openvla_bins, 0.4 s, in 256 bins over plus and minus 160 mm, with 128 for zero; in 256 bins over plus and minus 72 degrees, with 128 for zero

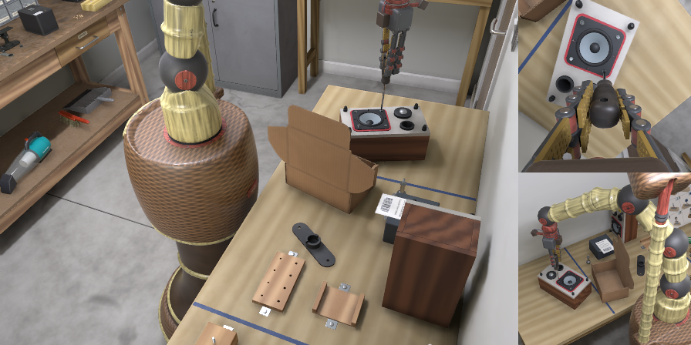R 372 -310 1318, 6 75 66, -36 -60 72, 29. Base. Camera 935, -7 -75 -66

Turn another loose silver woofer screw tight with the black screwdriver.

127 124 126 124 86 91 40 128 128 128
